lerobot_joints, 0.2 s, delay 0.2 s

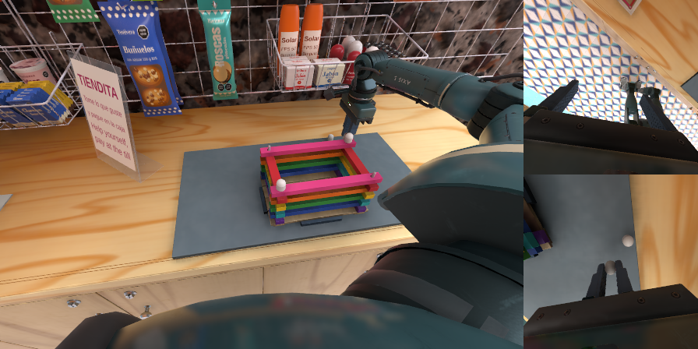R joints 68 77 -72 69 -94 84 -74, 432 -589 58, 1 -1 -100, 91 -41 1, 18. L joints -18 127 28 86 125 -96 13, 421 419 337, 0 0 -100, 0 -100 0, 110. Torso joints 398. Base. Head -34 46. Camera 97 -45 475, 58 -39 -71, -56 -83 0
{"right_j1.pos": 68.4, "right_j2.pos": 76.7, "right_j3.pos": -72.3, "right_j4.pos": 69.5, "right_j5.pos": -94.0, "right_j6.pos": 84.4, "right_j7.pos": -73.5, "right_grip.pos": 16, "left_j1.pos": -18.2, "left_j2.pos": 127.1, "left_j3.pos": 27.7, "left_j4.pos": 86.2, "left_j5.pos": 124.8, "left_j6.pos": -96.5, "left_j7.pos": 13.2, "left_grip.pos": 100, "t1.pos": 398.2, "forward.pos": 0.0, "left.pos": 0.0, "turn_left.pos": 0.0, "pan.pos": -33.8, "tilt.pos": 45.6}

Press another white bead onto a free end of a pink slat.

{"right_j1.pos": 72.7, "right_j2.pos": 91.4, "right_j3.pos": -66.7, "right_j4.pos": 96.8, "right_j5.pos": -89.3, "right_j6.pos": 95.6, "right_j7.pos": -60.2, "right_grip.pos": 0, "left_j1.pos": -18.2, "left_j2.pos": 127.1, "left_j3.pos": 27.6, "left_j4.pos": 86.2, "left_j5.pos": 124.8, "left_j6.pos": -96.5, "left_j7.pos": 13.2, "left_grip.pos": 100, "t1.pos": 398.2, "forward.pos": 0.0, "left.pos": -0.1, "turn_left.pos": 0.0, "pan.pos": -33.7, "tilt.pos": 45.6}
